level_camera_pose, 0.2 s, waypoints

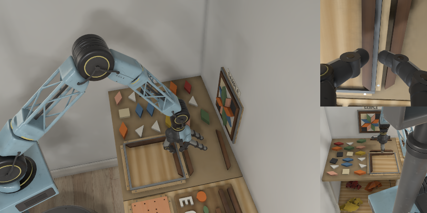R 36 1310 861, -1 100 0, 98 1 20, 12, tips 0 -19 176, 30 124 157, 0 17 178, -30 124 157. Base. Camera 1376, -3 76 65, 100 4 0
R509828465499600500598501520012t500500500i500500500m500500500r500500500 B500500500

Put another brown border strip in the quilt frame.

R516826467499600500598501520012
